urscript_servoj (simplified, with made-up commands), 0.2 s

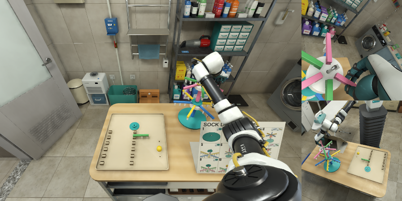R joints 27 51 81 9 -95 58, 426 -665 336, -5 -7 -100, 25 -97 6, 6, tips 15 35 124, 24 56 126, 7 57 125, -10 43 56, -22 42 51. Torso joints 440. Base. Head -30 42. Camera 64 -49 790, 64 -37 -67, -50 -87 0
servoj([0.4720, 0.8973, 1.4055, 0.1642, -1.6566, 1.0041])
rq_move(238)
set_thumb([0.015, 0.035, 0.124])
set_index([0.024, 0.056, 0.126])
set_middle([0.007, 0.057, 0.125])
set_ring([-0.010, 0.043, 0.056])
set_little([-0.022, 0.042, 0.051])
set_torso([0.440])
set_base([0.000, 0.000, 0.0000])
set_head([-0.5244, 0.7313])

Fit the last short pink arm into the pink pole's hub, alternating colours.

servoj([0.5567, 0.8098, 1.3444, 0.0112, -1.7597, 1.0761])
rq_move(255)
set_thumb([0.019, 0.059, 0.115])
set_index([0.021, 0.043, 0.120])
set_middle([0.005, 0.046, 0.120])
set_ring([-0.011, 0.044, 0.055])
set_little([-0.021, 0.041, 0.051])
set_base([0.000, 0.000, 0.0002])
